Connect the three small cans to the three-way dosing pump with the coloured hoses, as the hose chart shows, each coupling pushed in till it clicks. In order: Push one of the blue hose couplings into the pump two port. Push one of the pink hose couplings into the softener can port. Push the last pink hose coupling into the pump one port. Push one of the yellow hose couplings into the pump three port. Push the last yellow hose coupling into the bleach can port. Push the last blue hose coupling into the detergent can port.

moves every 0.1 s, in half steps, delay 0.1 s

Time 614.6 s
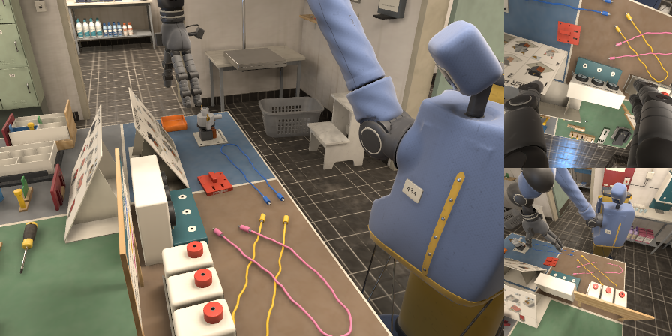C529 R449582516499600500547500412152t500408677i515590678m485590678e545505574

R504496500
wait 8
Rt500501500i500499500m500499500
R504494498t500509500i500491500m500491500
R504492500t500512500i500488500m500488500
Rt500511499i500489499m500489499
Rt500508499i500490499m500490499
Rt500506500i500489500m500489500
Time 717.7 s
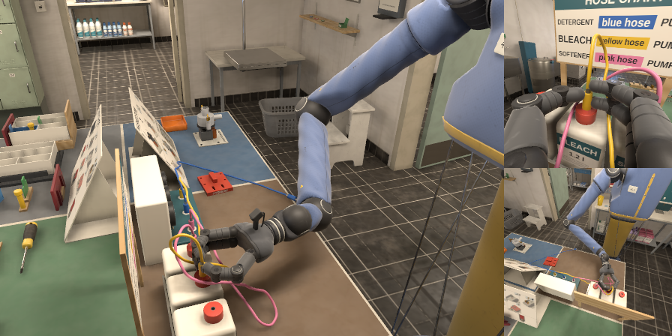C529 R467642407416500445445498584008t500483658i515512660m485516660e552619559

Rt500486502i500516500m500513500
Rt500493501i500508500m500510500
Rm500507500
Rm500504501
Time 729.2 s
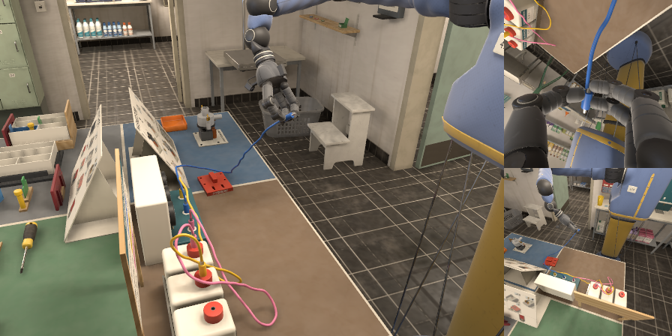C529 R522605511529575440558536573006t500484658i515511660m485514660e582526632

R485476384503472509500
R487488388506474511500
R489494389508474516500
R492502390513474523500e392500410
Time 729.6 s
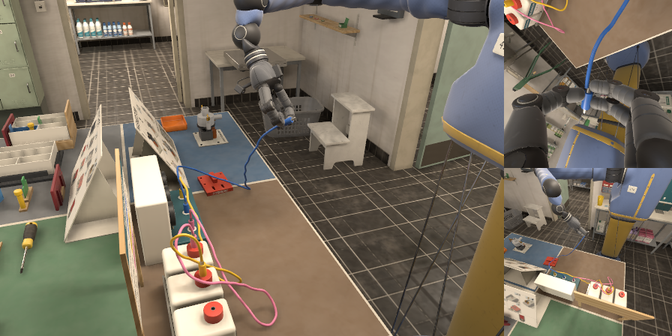C529 R518600487535578448540538584006t500484658i515511660m485514660e556528617

R493508389515476529500e391496401
R493510389515476531500e394494392
R493512394514476533500e407490391
R493516400512478538500
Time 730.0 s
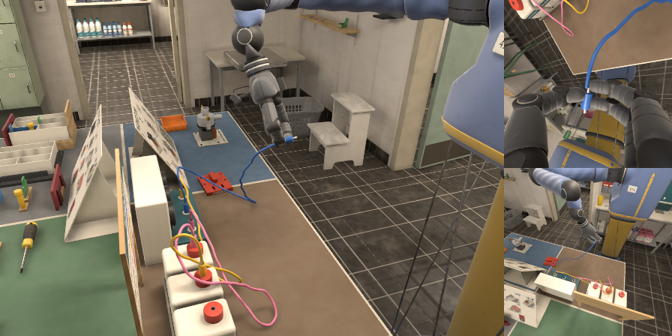C529 R515602463529588463516534593006t500484658i515511660m485514660e531528595

R495518410507484542500
R496518420504486545500
R496516427500486547500
R496518425501488549500
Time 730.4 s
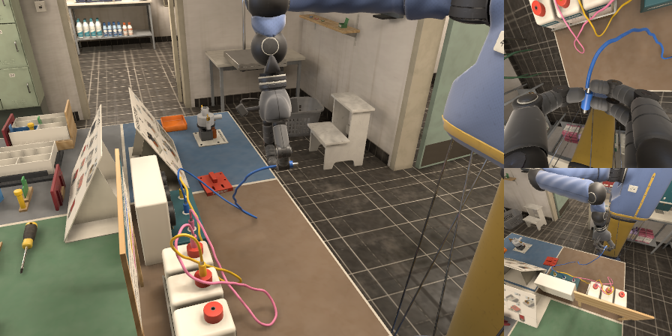C529 R512607444506596472493528596006t500484658i515511660m485514660e516527574

R493522424501488549500
R494522426498488548500e461430416
R494520438496492546500
R495514446493496550500
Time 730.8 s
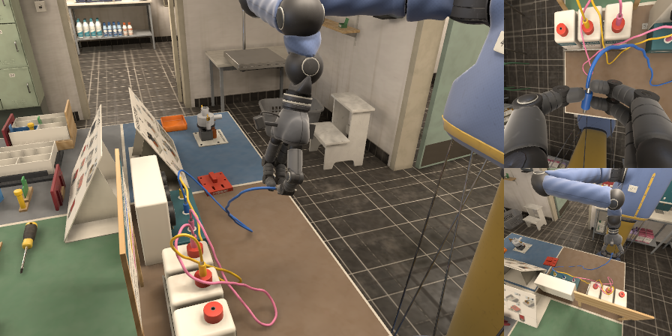C529 R509612428478593472476523594006t500484658i515511660m485514660e507525556

R497514452489498545500e479494442
R495520457488498543500e481504443
R491518459488498543500e484526438
R492522456488498543500e485550437
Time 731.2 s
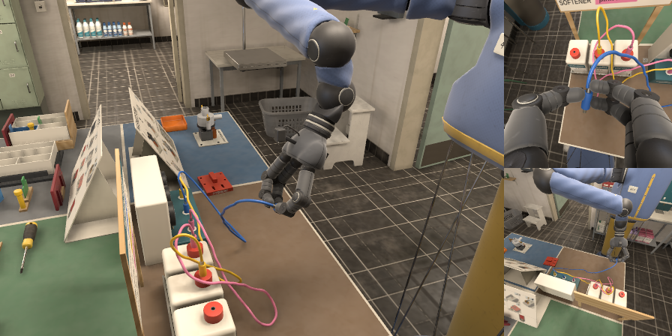C529 R506616417450579466466518592006t500484658i515511660m485514660e501519539

R490520457490500542500e488562438
R489518457491500544500e492562443
R492522460490498542500e493522447
R492524467490500538500e491464416
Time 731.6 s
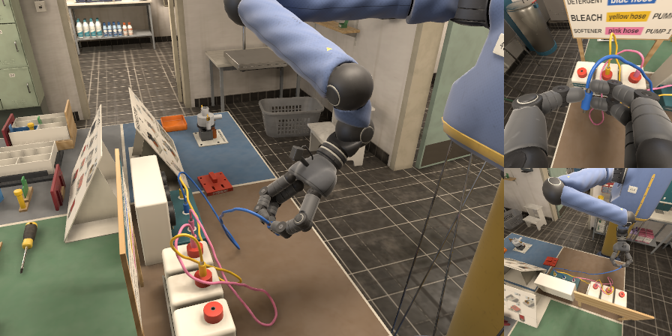C529 R502619407429558460459514590006t500484658i515511660m485514660e498529523

R481518465492502537500e493466394
R469522450495506540500e497502386
R456532439498508541500e501540387
R443534442498510541500e508546388
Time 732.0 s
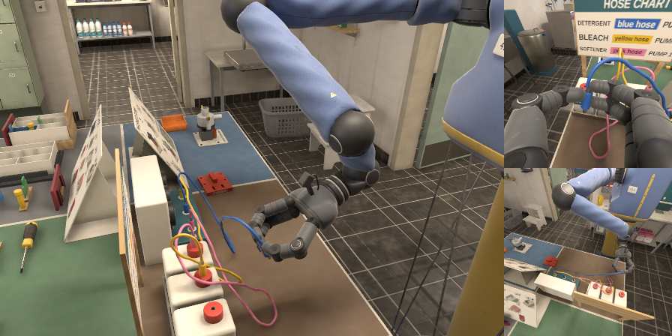C529 R496625398416534458457506590006t500484658i515511660m485514660e497531505

R442532451500508540500
R444528463500508536500
R448524474500506528500
R456520484500506517500
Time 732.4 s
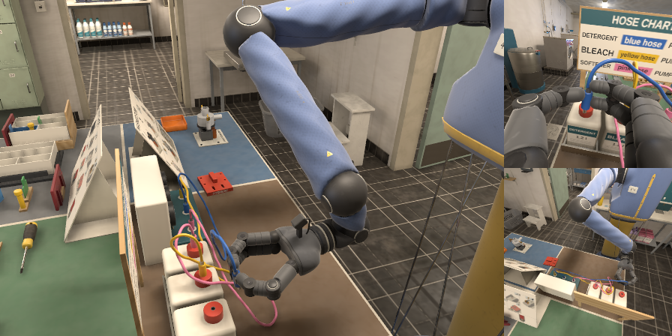C529 R483631387407508463463494593006t500484658i515511660m485514660e499540484

R467514491502504510500
R479512495
R486506497
R493504498
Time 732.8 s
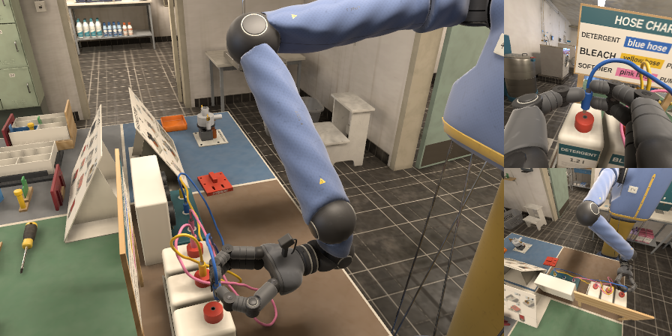C529 R475634384406499465465491593006t500484658i515511660m485514660e500542476

hold
R500500500t500516490i500486492m500485492
Rt500513493i500488494m500487494
Ri500489494m500488494
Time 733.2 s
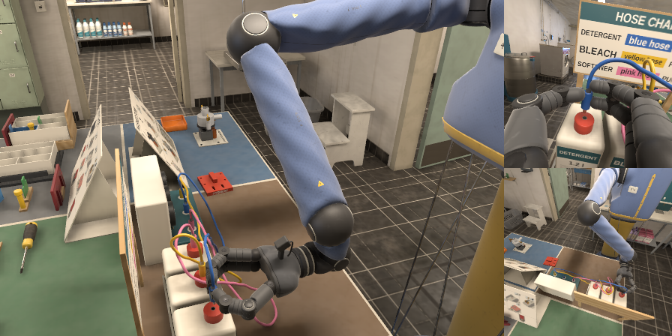C529 R474635384406500465466491593006t500484658i515511660m485514660e500541475

hold
hold
R502504499
R500508500
R500508500503500501500
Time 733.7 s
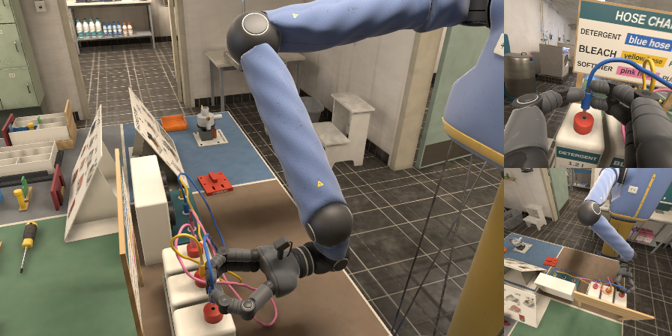C529 R473635384406500466466491593006t500484658i515511660m485514661e501541474

R502508499
R504510499
R504508499
R504506499
